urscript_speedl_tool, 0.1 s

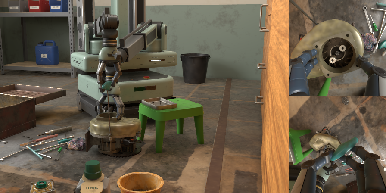R -147 251 1433, -4 100 -3, -81 -5 -58, 23, tips 0 -19 146, 12 35 149, -12 8 145. L -160 418 1541, -8 98 -18, -85 3 52, 89, tips 0 52 146, 12 -56 146, -12 -52 146. Camera 585, 0 21 98, 100 0 0

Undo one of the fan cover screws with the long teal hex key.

speedl(in_tool([0.000, 0.000, 0.000, 0.00, 0.00, -0.48]), a=5) # right
rq_move(239) # right
set_thumb([0.000, 0.000, 0.000]) # right
set_index([0.000, 0.000, 0.000]) # right
set_middle([0.000, 0.011, 0.002]) # right
speedl(in_tool([0.000, 0.000, 0.000, 0.00, 0.00, 0.00]), a=5) # left
rq_move(107) # left
set_thumb([0.000, 0.000, 0.000]) # left
set_index([0.000, 0.000, 0.000]) # left
set_middle([0.000, 0.000, 0.000]) # left
